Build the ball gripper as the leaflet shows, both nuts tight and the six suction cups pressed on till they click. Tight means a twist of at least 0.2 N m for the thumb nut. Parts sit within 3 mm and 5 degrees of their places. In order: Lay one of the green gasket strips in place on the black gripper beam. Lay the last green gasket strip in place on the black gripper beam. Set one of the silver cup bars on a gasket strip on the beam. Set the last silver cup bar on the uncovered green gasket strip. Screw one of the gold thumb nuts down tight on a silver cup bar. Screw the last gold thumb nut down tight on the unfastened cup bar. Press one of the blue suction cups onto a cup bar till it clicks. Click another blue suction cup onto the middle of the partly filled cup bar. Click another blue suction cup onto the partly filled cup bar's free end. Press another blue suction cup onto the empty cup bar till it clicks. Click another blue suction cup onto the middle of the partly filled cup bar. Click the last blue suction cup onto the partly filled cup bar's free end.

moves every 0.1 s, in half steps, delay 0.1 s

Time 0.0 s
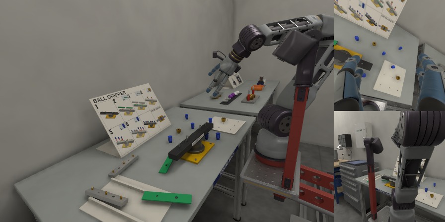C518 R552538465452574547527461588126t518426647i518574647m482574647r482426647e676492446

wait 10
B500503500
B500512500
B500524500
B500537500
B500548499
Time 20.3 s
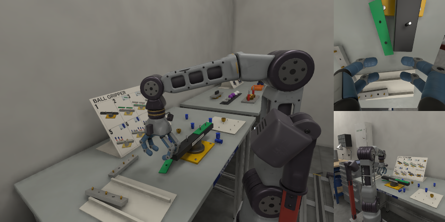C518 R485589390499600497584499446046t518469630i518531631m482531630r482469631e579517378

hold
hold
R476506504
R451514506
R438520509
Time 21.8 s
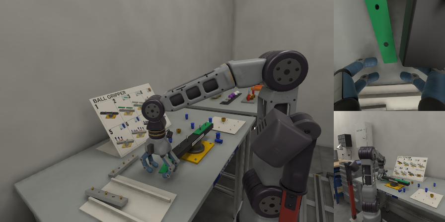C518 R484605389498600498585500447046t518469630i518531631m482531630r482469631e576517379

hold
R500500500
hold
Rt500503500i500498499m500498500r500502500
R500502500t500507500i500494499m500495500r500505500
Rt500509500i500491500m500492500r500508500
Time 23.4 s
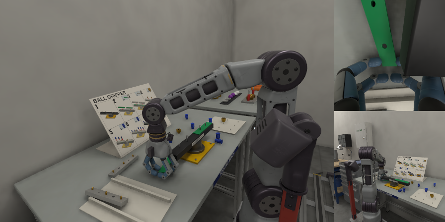C518 R484608389498600498584500446026t518478631i518520630m482509625r482491625e575517379

hold
R497502497
R491502496498500500500t500509496m500501501r500500501
R484500496496504501500t500508496i500489496m500502501r500499501
R478498497495508503500t500507497i500490497m500503502r500498502
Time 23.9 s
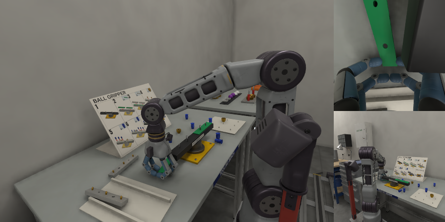C518 R483607389498600497584500446026t518478631i518520630m482508625r482492626e575517379

R472498495493510504500t500506497i500491498m500503502r500497502
R470498495492510506500i500492498
R470498495490512508500t500506497i500494498m500503501r500497501
R468498496490512508500t500505497i500494498r500497501
R468498496490512508500
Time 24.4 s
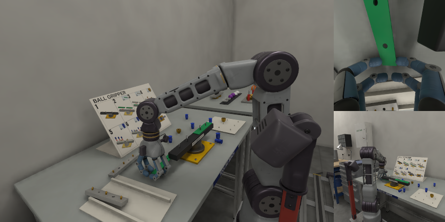C518 R476607387493599491578500438026t518478631i518520630m482512628r482488628e571517379

R470498495492512508500t500506496r500499500
R474498496492512508500t500508496i500492497m500498499r500502499
R476498496492510508500i500490496m500497498r500503498
R482498498494508507500m500496498r500504498
R486500497497504505500t500508496
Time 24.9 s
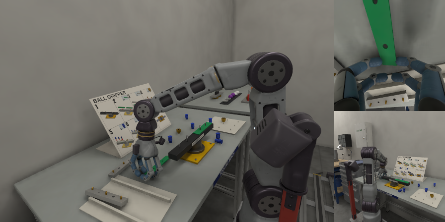C518 R469606386485598484572500430025t518479631i518520630m482511627r482489627e567518380

R492500498497502503500m500499500r500501500
Rt500507496i500491497m500501501
Rr500498501
Rt500506496i500492498m500502501
Rt500505498i500494499
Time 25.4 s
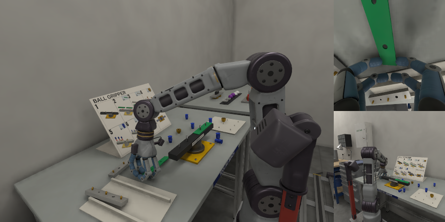C518 R467606386483597483571500429025t518479631i518520630m482510627r482490627e567518380

Rt500502499i500498499m500500499r500501500
R500500500500498500500t500499500i500500499
Rr500500499
R500500500500496500500t500499500i500501500m500501501r500499500
Rt500499500i500501500m500502501r500498500
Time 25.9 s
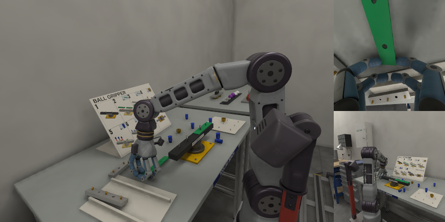C518 R467606386483597483571500430027t518477631i518521631m482510626r482490626e567518380

R500498502500496498500t500497500i500503500m500504501r500497500
R504488507505496497500t500495500i500506500m500510502r500490502
R511478513508494494500t500493501i500509500m500514503r500485503
R524480527516490487500t500493500i500510502m500515502r500484503
R531494539523486481500t500496500i500506501m500511502
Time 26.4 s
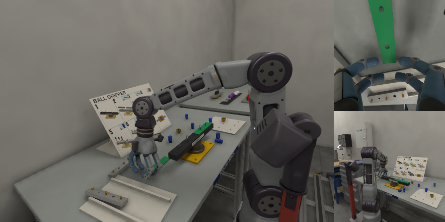C518 R469603388487598486575500433041t518471632i518528631m482522629r482478629e567518380

R531506539523486481500i500502499r500494501
R523516531517490484500i500499499m500503501r500497501
R514522516509496490500t500501499i500499499
R505524505
R502516500
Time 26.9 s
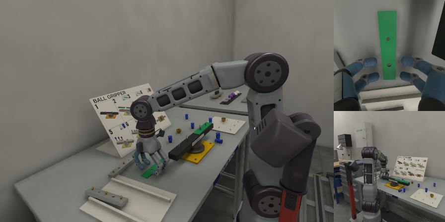C518 R475606395500600500580500440047t518469631i518531631m482530631r482470631e565518380

hold
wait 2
R498502500t500505500i500496500m500496500r500504500
R498504500t500509500i500493500m500493500r500507500
R500504500t500511500i500490500m500490500r500510500
R500502500500502500500t500510500i500489500m500489500r500511500
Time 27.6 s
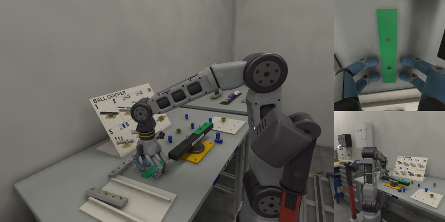C518 R475608396500600500580500440039t518473631i518528631m482527631r482473631e565518381

Ri500495500m500495500r500505500
R500502500500502500500t500494500i500499500m500499500r500501500
R500504500500504500500t500497498i500494497m500494497r500504497
Rt500498498m500493497r500505497
hold
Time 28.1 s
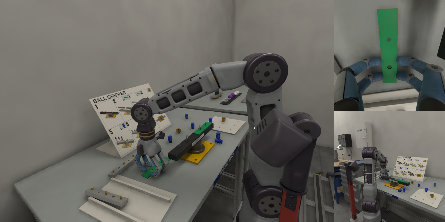C518 R475608396500600500579500438030t518476631i518522631m482522631r482479631e565518381

Rr500506498
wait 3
R500500500
hold
Rm500495498
Rt500501500m500494498
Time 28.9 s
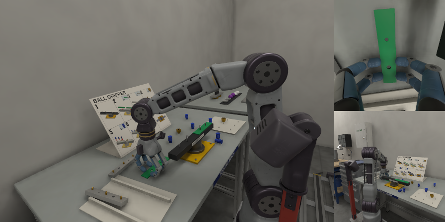C518 R475608395500600500578500438027t518477629i518519630m482521630r482479630e565518380

Ri500495498m500493497r500508497
R500494500t500502500
R500472500t500503499i500494497m500492496r500509496
R502442500500506500500i500493497m500491496r500510495
R507412504500518500500t500504498i500492497m500490496r500511495
R516396508500536500500i500491496m500490495r500512494
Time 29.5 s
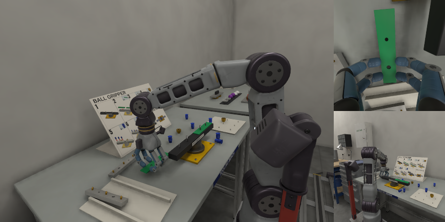C518 R476600396500600500577500436026t518477630i518519630m482520630r482478631e566518380

R525394515500558500500t500505498m500489495r500513494
R532404519500574500500t500506497i500490495m500488494r500514493
R538420522500586498500
R542434523500592498500
R542450523500596500500
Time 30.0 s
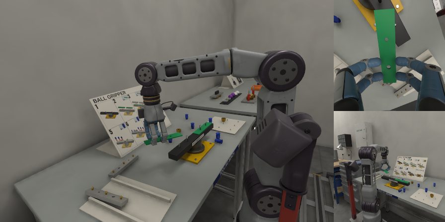C518 R483576400500600500527500404026t518477630i518519630m482520630r482479631e575517379

R544458523500596500500
R542468523498598500500
R542472523499598498500
R542480523500598498500
R542486523500598498500
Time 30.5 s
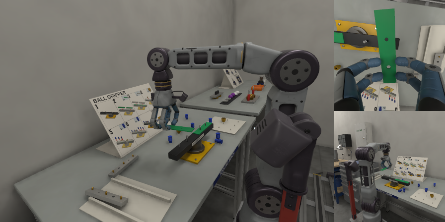C518 R494567406500600499444499417026t518477630i518519630m482520630r482479631e582518377

R544490523500598500500
R542496523500598500500
R542502523500598498500
R540510522500598498500
R542520523500598498500
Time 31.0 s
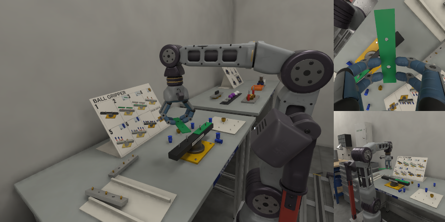C518 R505565412500600499401500489026t518477630i518519630m482520630r482479631e589518373

R540530521500594500500
R534544519500582500500
R525552515502564500500
R515554508502538499500
R507544504500516500500
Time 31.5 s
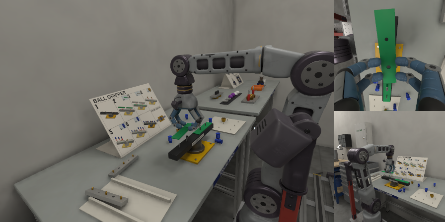C518 R513576417500600500417500556026t518477630i518519630m482520630r482478631e594519368

R502526500500504500500
hold
hold
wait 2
R497502497500504500500
R493504494500506498500
